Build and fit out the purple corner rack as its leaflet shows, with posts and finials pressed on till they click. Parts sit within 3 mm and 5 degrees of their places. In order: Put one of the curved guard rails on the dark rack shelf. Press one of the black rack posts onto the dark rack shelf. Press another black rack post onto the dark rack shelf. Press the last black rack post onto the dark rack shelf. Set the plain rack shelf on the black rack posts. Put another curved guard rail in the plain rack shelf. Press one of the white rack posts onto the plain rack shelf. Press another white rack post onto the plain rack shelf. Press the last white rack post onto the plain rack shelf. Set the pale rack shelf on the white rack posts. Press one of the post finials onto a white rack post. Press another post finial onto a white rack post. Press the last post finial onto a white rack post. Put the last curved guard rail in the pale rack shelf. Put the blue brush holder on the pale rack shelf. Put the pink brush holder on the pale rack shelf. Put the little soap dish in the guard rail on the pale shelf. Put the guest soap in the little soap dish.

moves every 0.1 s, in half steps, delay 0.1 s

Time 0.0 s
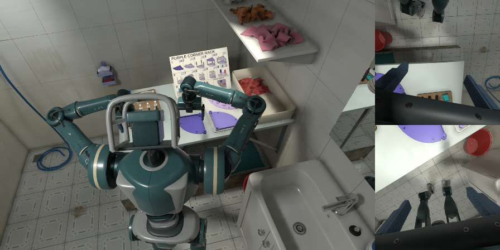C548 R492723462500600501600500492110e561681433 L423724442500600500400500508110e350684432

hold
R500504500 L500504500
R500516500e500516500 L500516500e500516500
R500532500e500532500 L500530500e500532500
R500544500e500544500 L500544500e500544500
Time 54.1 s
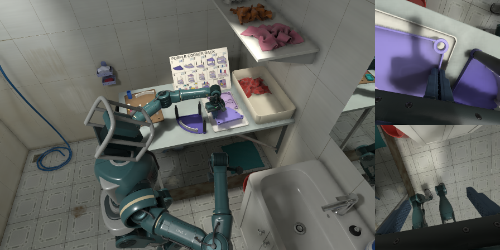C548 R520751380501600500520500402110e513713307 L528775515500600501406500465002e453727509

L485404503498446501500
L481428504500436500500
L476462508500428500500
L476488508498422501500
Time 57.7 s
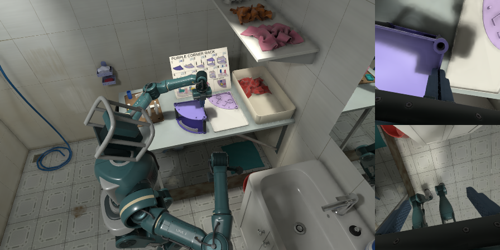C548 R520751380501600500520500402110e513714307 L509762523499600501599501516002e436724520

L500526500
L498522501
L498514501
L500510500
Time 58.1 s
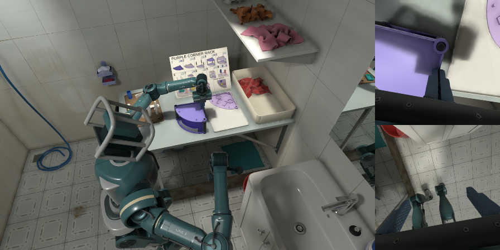C548 R520751380501600500520500402110e513714307 L509767523499600501599501516002e435726520

L500508500
hold
hold
L500502500498500501512
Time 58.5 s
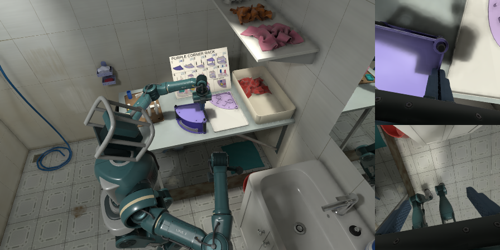C548 R520751380501600500520500402110e513714307 L509769523499600501599501516002e435726520

hold
L500500500
hold
L500494500
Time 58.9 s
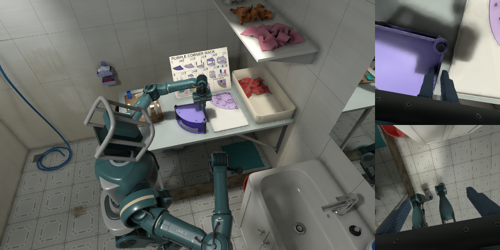C548 R520751380501600500520500402110e513714307 L509769523498600500599501516014e436726520

L494480502502502499500
L486462508502506499500
L465456526503514500500
L442462543504522499504
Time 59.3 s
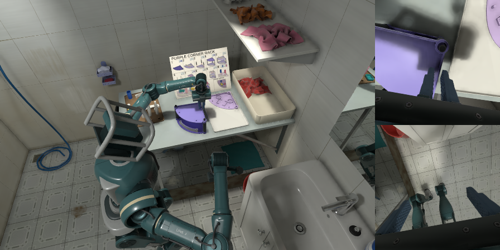C548 R520751380501600500520500402110e513714307 L507763525499600501599501513014e433724521

L423478557507530500500
L414494561509534498500
L410506564509536498500
L410512564507534500500
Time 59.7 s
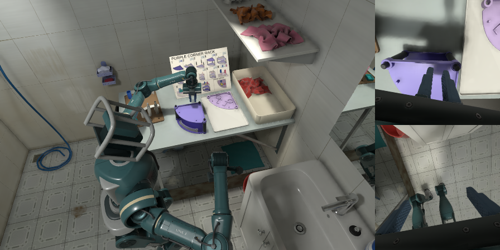C548 R520751380500600500520500402110e513714307 L493759535500600506600500493018e420724525

L410518566509534498500
L413522564509534498500
L413526564508536497500
L413526564508536497500
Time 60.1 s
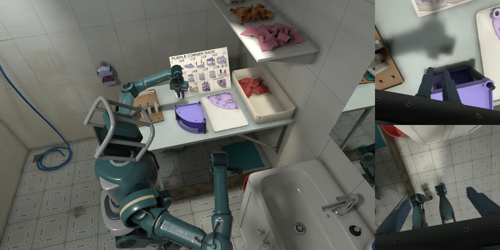C548 R520751380500600500520500402110e513714307 L471763551504599512594500465018e396727527

L413528564509534496500
L413528564509534496500
L412528562506536495500
L415526563506536495500
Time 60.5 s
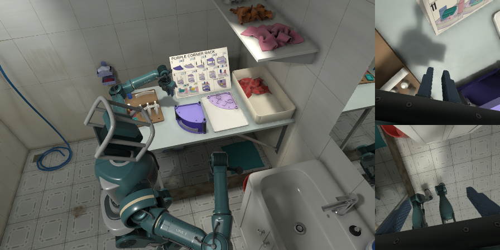C548 R520751380500600500520500402110e513714307 L453769564511598516582500442018e379728523

L415526563508534494500
Re500500500 L413526564507534492500e451506477
L412526562507536492500
L415526560507536492500
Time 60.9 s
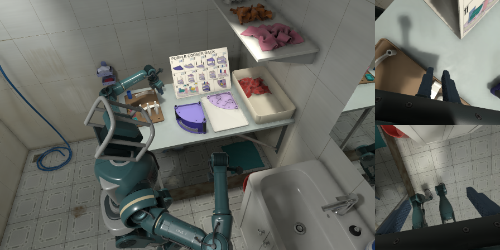C548 R520751380501600500520500402110e513714307 L434775578519597516564500423018e368729518

L414528561505534494500
L414526561505534494500
L422524555505532494500
L428520551505530494500
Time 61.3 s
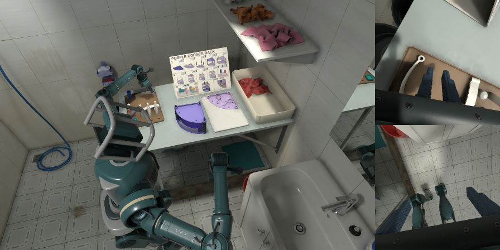C548 R520751380501600500520500402110e513714307 L416781591528595513543499410018e367729517

L445516540504524495500
L460512530503518498500
L479506515503510498500
hold
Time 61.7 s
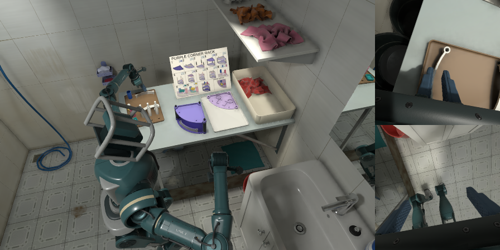C548 R520751380501600500520500402110e513714307 L405784598533594509528500404018e372729520

L498500501
hold
hold
L498514497500500503500
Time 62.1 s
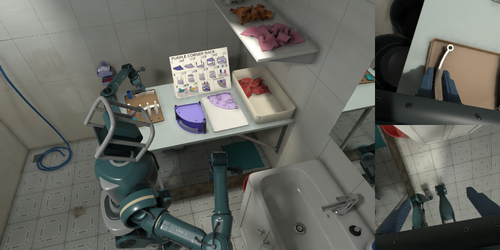C548 R520751380501600500520500402110e513714307 L405784599533594509527500404018e372729520

L495528494
L498532497
L499528498
L500520500
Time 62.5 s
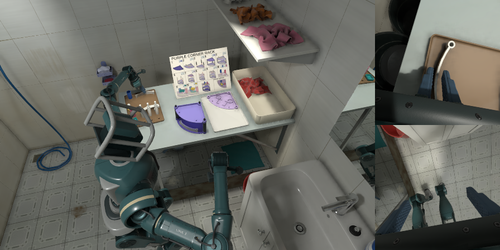C548 R520751380501600500520500402110e513714307 L404788598532594509527500404018e371729520

L500510500
L500504500
hold
hold
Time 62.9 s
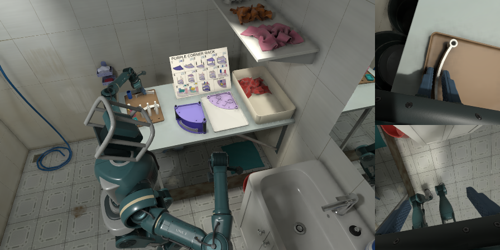C548 R520751380501600500520500402110e513714307 L404791598532594509527500404018e372730520

L500500500498500501482
hold
L500500500500500500500
hold
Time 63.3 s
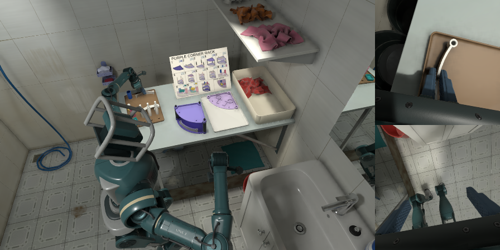C548 R520751380501600500520500402110e513714307 L404791598532594509527500404004e372730520

L500496500
L500482500
L500462500
L500442500500498500500
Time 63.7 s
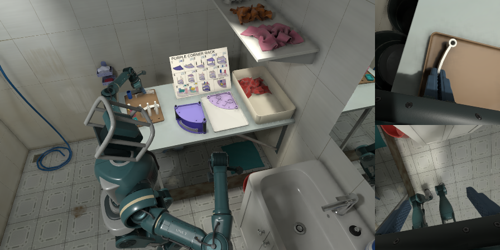C548 R520751380501600500520500402110e513714307 L404790598532594509527500404003e372729520

L502424499
L499408498500498500500
L499398498500496500500
L500406500
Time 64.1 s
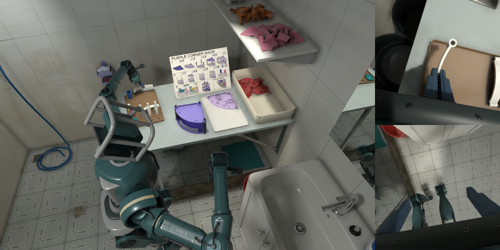C548 R520751380501600500520500402110e513714307 L404771598532594510529500404003e371728519

L503418500498496501500
L503434500
L502454499500498500500
L500474500
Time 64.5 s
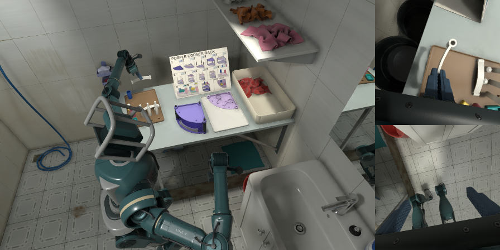C548 R520751380501600500520500402110e513714307 L404756598531594510532500405003e375727521

hold
hold
hold
hold
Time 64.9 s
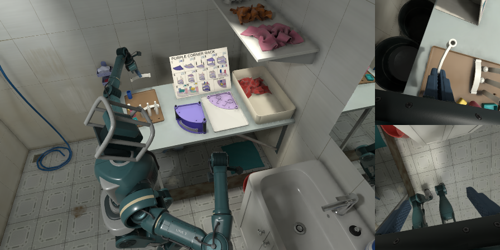C548 R520751380501600500520500402110e513714307 L404753598531594511532500405003e377726522

hold
B502498501
B504495502
B505491503
B507487503
B510483504
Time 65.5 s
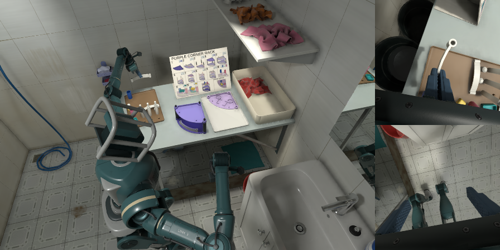C548 R522751379501600500521500402110e516714306 L405753597531594511533500405003e378726520

B513480506
B514477507
B516474507
B517471508
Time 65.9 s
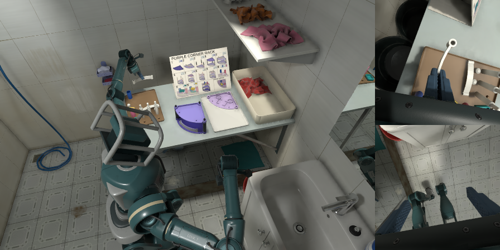C548 R531751374501600500522500403110e528714300 L410753590531594512534500406003e386726512

B519468509
B521466510
B522465510
B522464510
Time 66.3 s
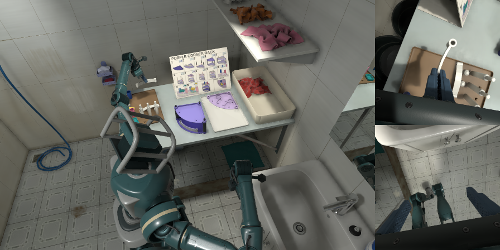C548 R543751369501600500525500403110e539714295 L416753581531594512537500407003e393726504

B523462511
B524461511
B524461511
B524461511
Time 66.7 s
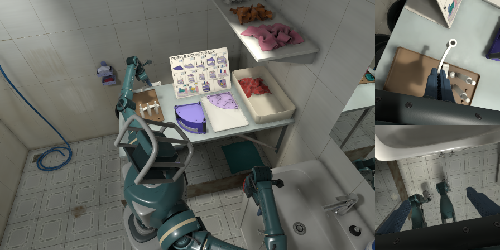C548 R561751361501600500528500404110e562714286 L427753568530594513540500408003e408726489

B524461511
B523462511
B522463511
B522464510
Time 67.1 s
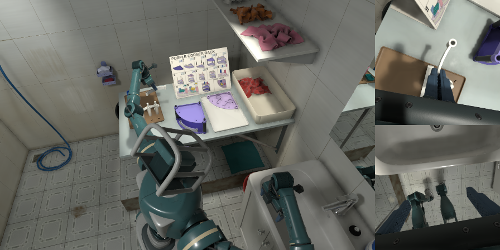C548 R575751355500600500531500405110e576714281 L435753559530594514543500409003e417726480

B521466509
B519469509
B517472508
B516474508
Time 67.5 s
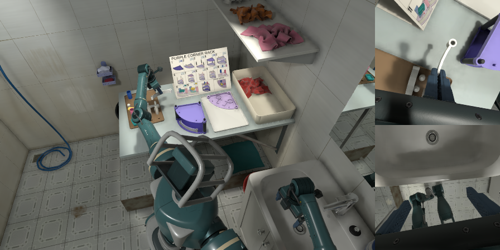C548 R592751349500600500534500406110e597714275 L445753548529594515545500411003e430726468

B514476507
B512480506
B510483504
B508487504
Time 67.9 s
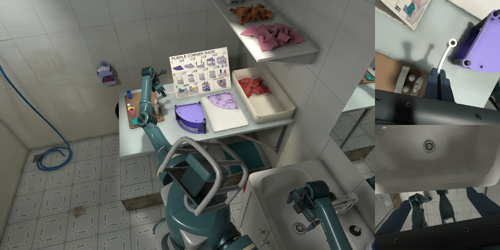C548 R601751345500600500536500407110e605714272 L451752542529594516547500412003e436726463

B506490503
B504494502
hold
hold
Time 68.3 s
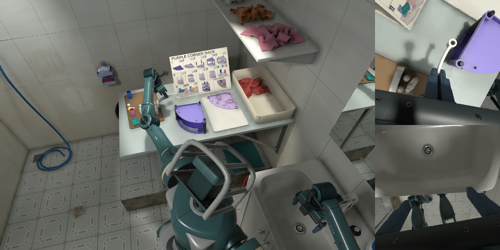C548 R605751344500600500536500407110e611714271 L453753539529594516548500412003e440726460

hold
hold
hold
L506500495500486500500
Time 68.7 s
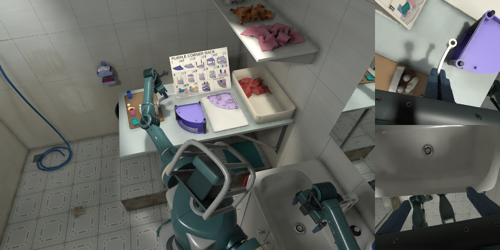C548 R605751344500600500536500407110e610714271 L453753539529594516548500412003e440726460

L514500489500472500500
L522502479500456500500
L530504473499446498500
L536504468497436500500
